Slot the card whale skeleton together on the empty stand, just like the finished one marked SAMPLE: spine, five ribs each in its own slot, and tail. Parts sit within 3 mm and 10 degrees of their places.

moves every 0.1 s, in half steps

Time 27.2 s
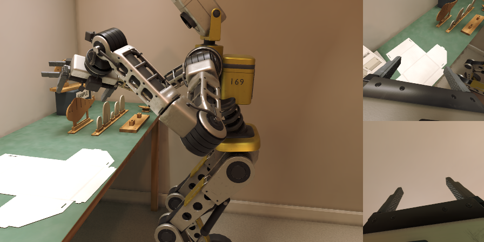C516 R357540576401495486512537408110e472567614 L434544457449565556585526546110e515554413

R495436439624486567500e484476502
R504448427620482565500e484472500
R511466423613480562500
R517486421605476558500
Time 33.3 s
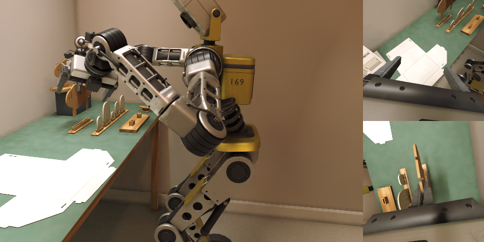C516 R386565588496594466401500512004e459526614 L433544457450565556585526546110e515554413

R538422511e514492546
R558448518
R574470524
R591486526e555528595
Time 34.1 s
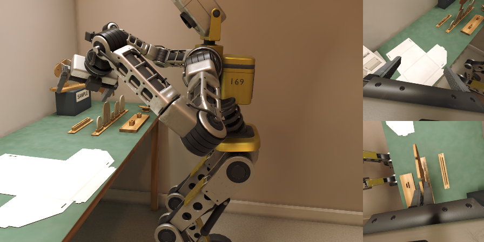C516 R419552598495594467401499512004e479532646 L434544457450565556585526546110e515554413

R602502530
R602502530
R593520526
R578550522
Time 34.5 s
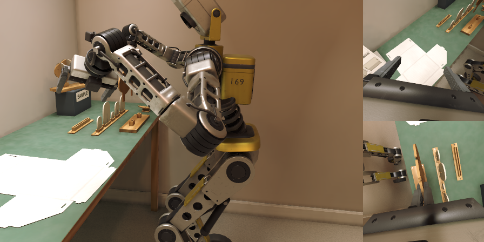C516 R440553604495594467401499512004e496534658 L434544457450565556585526546110e515554413

R553574513
R524586506
R506578500
R500558500
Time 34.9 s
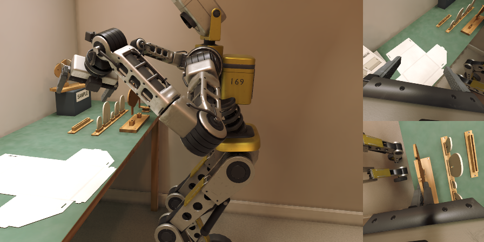C516 R447570606497594466401500511004e507538662 L434544457450565556585526546110e515554413

R498532500
R500512500
hold
hold
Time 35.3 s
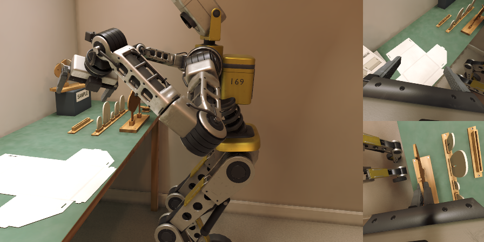C516 R447574606496594466401500512004e508539662 L434544457449565556585526546110e515554413

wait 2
R498504500
R498510500
R500512500
R500514500
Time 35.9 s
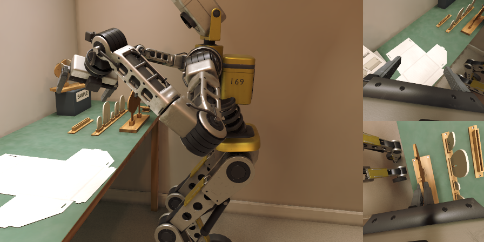C516 R447576606496594466401500512004e508539662 L434544457450565556585526546110e515554413

R500518500
R500524500
R500522500
R500514500
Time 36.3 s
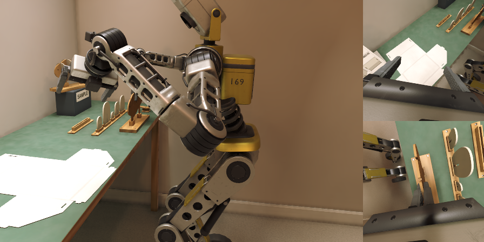C516 R447580606496594466401500512004e509541662 L434544457450565556585526546110e515554413

R500506500
hold
hold
R500502500498500500524
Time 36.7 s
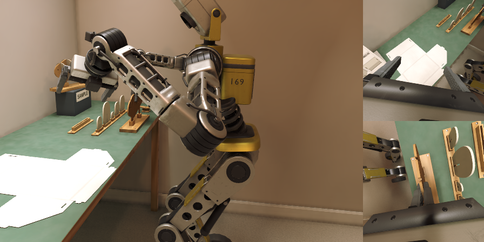C516 R447581606496594466401500512007e509541662 L434544457449565556585526546110e515554413

hold
hold
hold
R500484500
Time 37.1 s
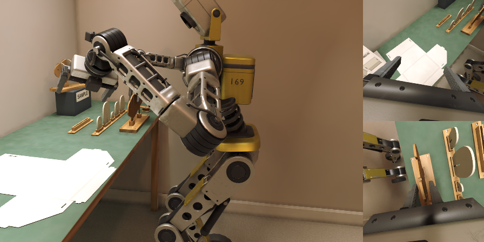C516 R447581606496594466401500512028e510541662 L434544457449565556585526546110e515554413

R500456500
R499432502
R498420507
R490432527
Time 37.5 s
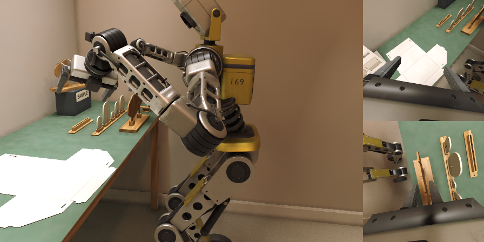C516 R447567607496594466401500512028e507538662 L434544457449565556585526546110e515554413

R475460558
R465486583
R462498592
R460506593
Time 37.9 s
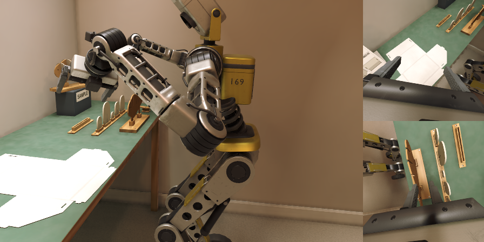C516 R439563624496594465401500512028e507536662 L434544457449565556585526546110e515554413

R460512593
R462520592
R463528592
R463534590
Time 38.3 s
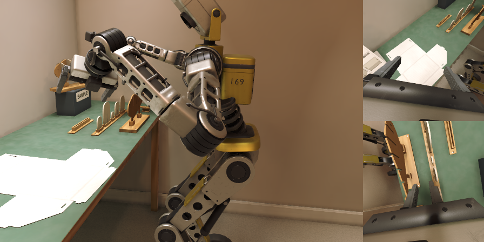C516 R431568644496594465401501511028e503536661 L434544457449565556585526546110e515554413

R463536588
R463540584
R466546577
R474546560
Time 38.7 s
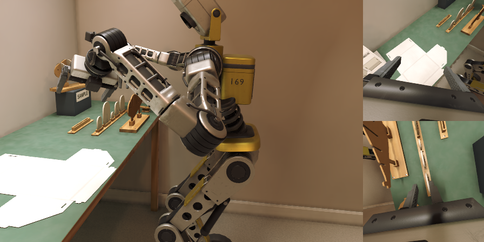C516 R424577661496593464401501511028e494536656 L434544457449565556585526546110e515554413

R486542534
R494530516
hold
hold
